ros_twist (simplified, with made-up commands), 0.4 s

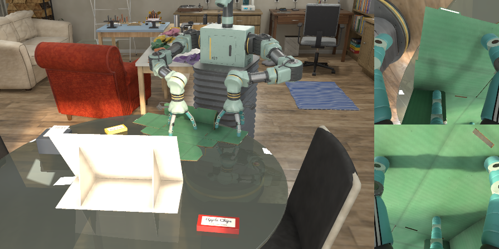R 586 -35 14, 0 0 -100, -100 1 0, 142, tips 0 -83 147, 72 41 146, -71 41 146. L 495 213 27, -1 0 -100, 76 65 -1, 140, tips 0 78 146, 68 -39 147, -68 -38 147. Base. Camera 2006 712 762, -82 -40 -41, -44 90 -2

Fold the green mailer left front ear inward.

right_twist: {linear: {x: 0.000, y: 0.000, z: 0.000}, angular: {x: 0.00, y: 0.00, z: 0.00}}
right_gripper: {position: 0.134}
right_thumb: {thumb_x: 0.000, thumb_y: 0.002, thumb_z: -0.002}
right_index: {index_x: -0.003, index_y: -0.001, index_z: 0.000}
right_middle: {middle_x: 0.000, middle_y: 0.000, middle_z: 0.000}
left_twist: {linear: {x: 0.029, y: -0.061, z: 0.006}, angular: {x: 0.02, y: -0.01, z: -0.42}}
left_gripper: {position: 0.142}
left_thumb: {thumb_x: 0.000, thumb_y: 0.000, thumb_z: 0.000}
left_index: {index_x: 0.000, index_y: 0.000, index_z: 0.000}
left_middle: {middle_x: -0.003, middle_y: -0.002, middle_z: -0.001}
cmd_vel: {linear: {x: 0.000, y: 0.000}, angular: {z: 0.000}}
